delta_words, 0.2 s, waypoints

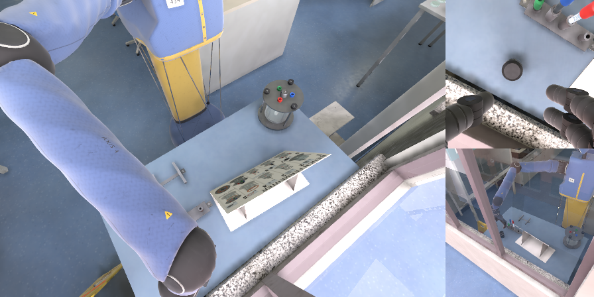R -77 703 -57, 0 100 1, 48 -1 88, 62, tips 0 -43 177, 15 41 178, -15 41 178. Base. Camera 922, 0 90 43, 100 0 0

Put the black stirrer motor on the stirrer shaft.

R left 7 down 42 near 10 tipnear 1t500500500i500500500m500500500 B500500500
